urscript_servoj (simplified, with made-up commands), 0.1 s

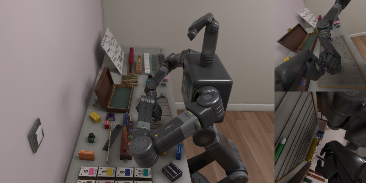R joints 21 62 -60 127 117 -36 -154, 246 -53 75, 49 76 -42, -83 55 2, 6, tips 18 32 106, 18 63 108, 6 43 73, -10 41 62, -22 39 56. L joints 69 31 -89 128 60 -53 39, 251 -57 110, -27 -13 -95, -42 91 0, 0, tips 15 -33 124, 17 -51 125, 6 -44 67, -10 -41 60, -22 -40 55. Torso joints 313. Base. Camera 310 999 980, 1 -83 -56, -100 -2 2
right: servoj([0.3681, 1.0772, -1.0511, 2.2169, 2.0393, -0.6259, -2.6857])
right: rq_move(238)
right: set_thumb([0.018, 0.032, 0.106])
right: set_index([0.018, 0.063, 0.108])
right: set_middle([0.006, 0.043, 0.073])
right: set_ring([-0.010, 0.041, 0.062])
right: set_little([-0.022, 0.039, 0.056])
left: servoj([1.2035, 0.5360, -1.5554, 2.2292, 1.0551, -0.9288, 0.6884])
left: rq_move(255)
left: set_thumb([0.015, -0.033, 0.124])
left: set_index([0.017, -0.051, 0.125])
left: set_middle([0.006, -0.044, 0.067])
left: set_ring([-0.010, -0.041, 0.060])
left: set_little([-0.022, -0.040, 0.055])
set_torso([0.313])
set_base([0.000, 0.000, 0.0000])

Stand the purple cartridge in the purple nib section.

right: servoj([0.3472, 1.1145, -1.0311, 2.2397, 2.0691, -0.6277, -2.7111])
right: rq_move(237)
right: set_middle([0.006, 0.044, 0.075])
right: set_ring([-0.010, 0.041, 0.063])
right: set_little([-0.022, 0.040, 0.057])
left: set_thumb([0.015, -0.037, 0.123])
left: set_index([0.017, -0.048, 0.124])
left: set_middle([0.006, -0.044, 0.068])
left: set_little([-0.021, -0.040, 0.054])
